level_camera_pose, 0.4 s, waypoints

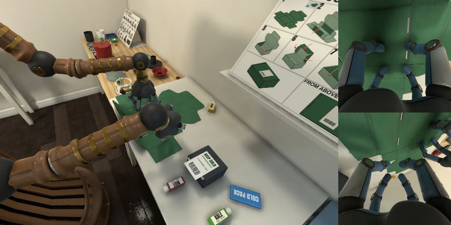R 18 544 490, 18 77 61, 23 -64 74, 40, tips 0 -30 179, 30 0 179, 0 30 179, -29 0 179. L -119 631 694, 0 100 0, -96 0 29, 85, tips 0 52 178, 50 -2 177, -4 -52 177, -52 1 178. Base. Camera 651, 2 70 72, 100 -3 0
R505636372518577561523436574040t500500500i500500500m500500500r500500500 L470658423500600500404500529085t500500500i500500500m500500500r500500500 B500500500

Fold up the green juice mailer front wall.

R514648374519577561523436573040r499500500 L469662423500600500404500529088t500501501i504502501m504498502r498499501
